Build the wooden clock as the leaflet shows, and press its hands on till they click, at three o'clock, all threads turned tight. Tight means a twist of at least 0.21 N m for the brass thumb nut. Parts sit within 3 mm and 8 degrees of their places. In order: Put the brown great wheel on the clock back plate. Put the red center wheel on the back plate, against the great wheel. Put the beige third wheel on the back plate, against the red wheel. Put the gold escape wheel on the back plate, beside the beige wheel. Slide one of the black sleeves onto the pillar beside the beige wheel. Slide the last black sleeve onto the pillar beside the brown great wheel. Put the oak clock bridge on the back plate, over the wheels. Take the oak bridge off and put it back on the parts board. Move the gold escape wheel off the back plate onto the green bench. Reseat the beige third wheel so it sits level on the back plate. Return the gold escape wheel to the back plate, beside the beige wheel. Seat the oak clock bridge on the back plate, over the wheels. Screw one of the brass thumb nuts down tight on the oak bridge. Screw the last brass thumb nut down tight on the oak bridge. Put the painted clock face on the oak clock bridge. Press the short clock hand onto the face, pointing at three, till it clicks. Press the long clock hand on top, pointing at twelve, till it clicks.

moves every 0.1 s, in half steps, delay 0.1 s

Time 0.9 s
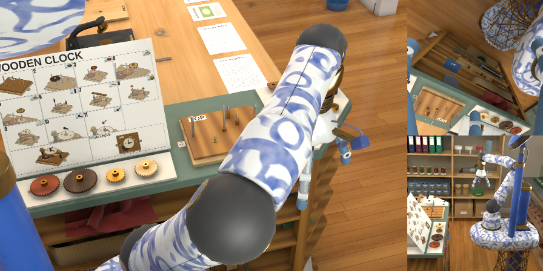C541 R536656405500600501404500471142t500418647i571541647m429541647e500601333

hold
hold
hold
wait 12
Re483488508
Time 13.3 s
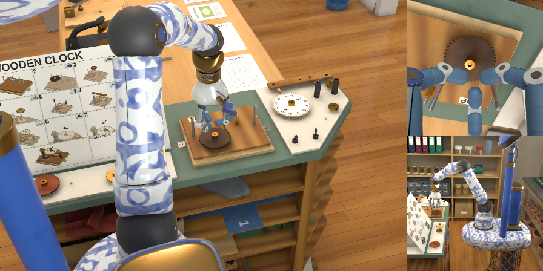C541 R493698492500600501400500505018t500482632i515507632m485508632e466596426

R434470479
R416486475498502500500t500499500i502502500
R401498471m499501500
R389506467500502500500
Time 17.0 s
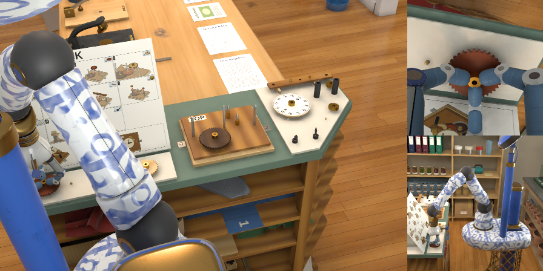C541 R387715458500600500401500512011t500485632i512507632m489506632e429598413

R500498500
R500488500
R502474500
R510456503
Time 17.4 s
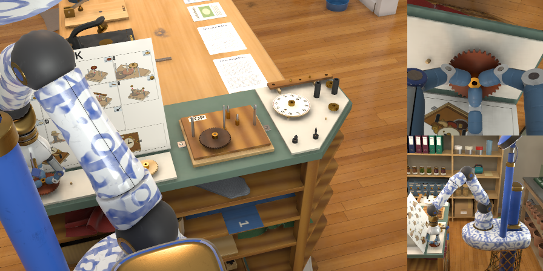C541 R387713458500600500401500512011t500485632i512507632m489506632e430598413

R525446509
R554454522
R583468533
R602474540
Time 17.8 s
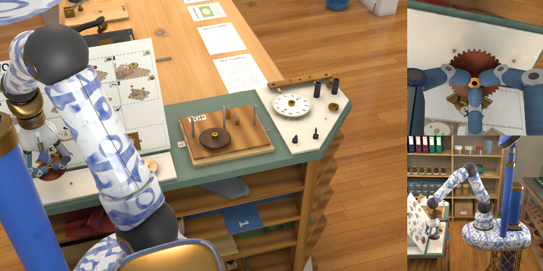C541 R398702463500600500401500512011t500485632i512507632m489506632e440593409

R610474542t500504498i496496497m504497498
R612476543i495496496m504497497
R612476543m505496497
R614476545t500505497e526494499
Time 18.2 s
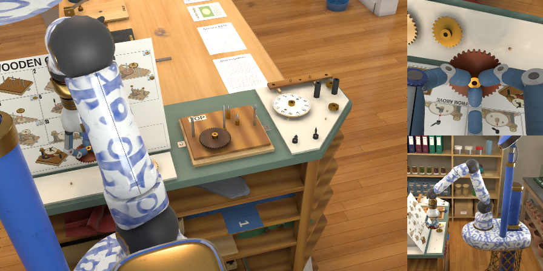C541 R420698471499600500401499512011t500485632i512507632m489506632e447591408

R612476545i494496496
R612476545
R614476545
R612476545t500504498i495496497m504497497
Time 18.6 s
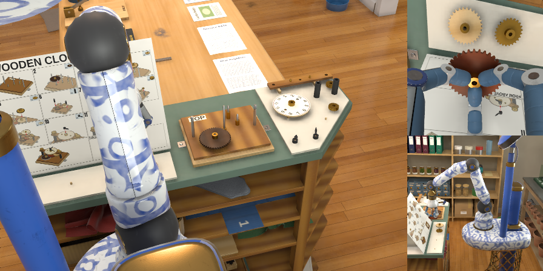C541 R448692482499600500401499512011t500486632i512507632m489506632e455590410

R612478543i495496496
R612480543t500505497m505496496
R614484545
R614490545m504497497
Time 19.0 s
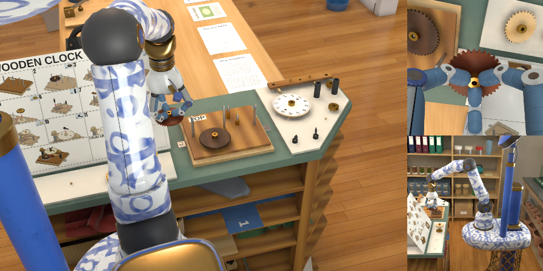C541 R473687492500600500401500512011t500485632i512506632m489506632e459592418

R614494545m505496497
R608496542500500500500i495495496
R596500539
R571504528500502498500
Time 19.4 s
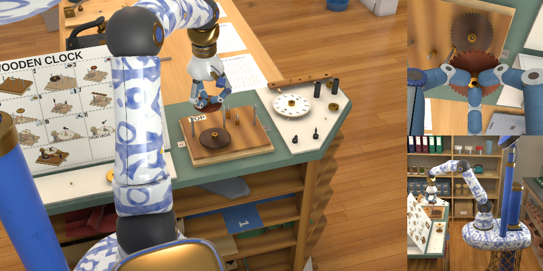C541 R497686501499600500401499512011t500485632i512506632m489506632e467598430

R544508517
R519506508
hold
hold
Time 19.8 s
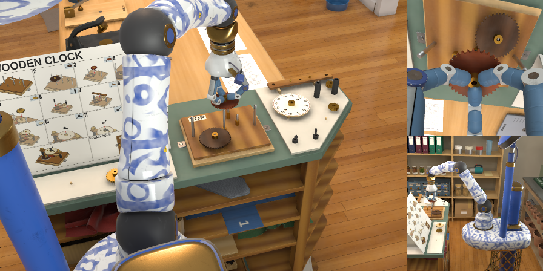C541 R503688504500600500401500513011t500485632i512506632m489506632e469601433

hold
R496506500
R494512501e491504505
R496514502
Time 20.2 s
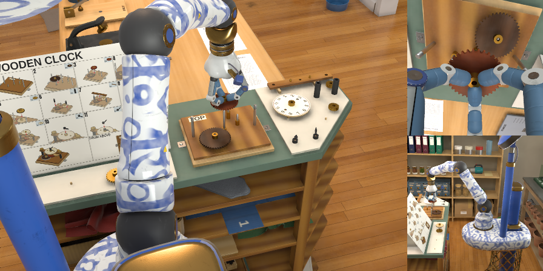C541 R502689504500600500401500513011t500485632i512506632m489506632e469601433

R498518502
R500528500
R500538500
R500546500
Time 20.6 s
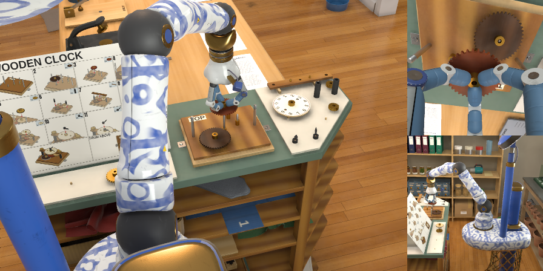C541 R502694504500600500401500513011t500485632i512506632m489506632e468602435

R498548500
R498550500
R498546500
R500536500
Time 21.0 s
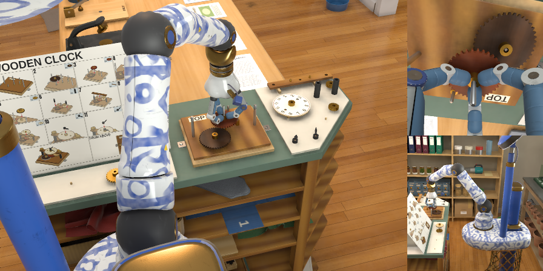C541 R502706504500600500401500513011t500485632i512506632m490505632e469606439

R500522500
R500510500t500504497i495497497m503497497
hold
R498500500t500505497
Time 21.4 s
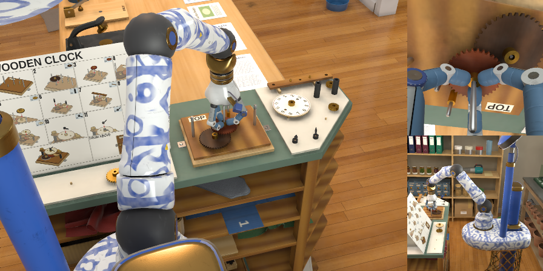C541 R502709504500600500401500513011t500485632i512506632m489505632e469607440

hold
Rt500503499i498498499m501498499
R500498500t500501500i499499500m501499500
R500494500t500499500i501500500m500501500
R500482500i501501500m499501500
R500466500t500498499i502501499m498501499
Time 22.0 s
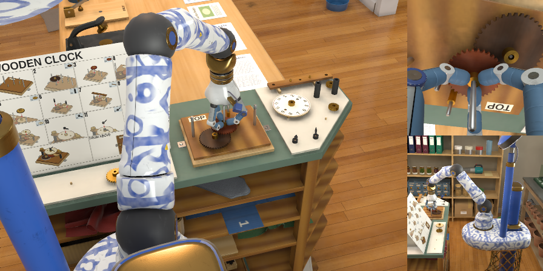C541 R502708504500600500401500513013t500484633i513506633m489506632e469606440

R500442500t500498499i502501499
R500424500t500494500i506503500m493504500
R496430496500502500500t500494501i507505501m492505501
R491450491500506500500
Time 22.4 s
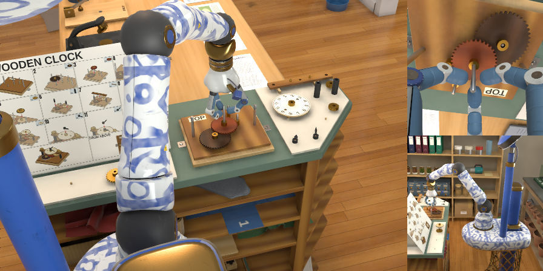C541 R502695504500600500401500513021t500480632i516508632m485508632e468602434

R470474481500518500500e477482475
R445492466500530500500t500499500
R419500451500548500500m499501500
R406502439500564502500
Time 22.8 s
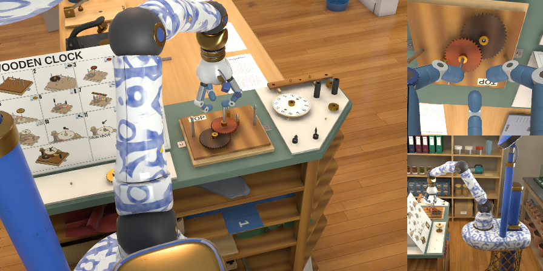C541 R493690498501600501405500530031t500476633i521512633m480511633e462596426

R401510435498572502500
R402520437498576500500
R404532439500576500500
R406540439500574500500
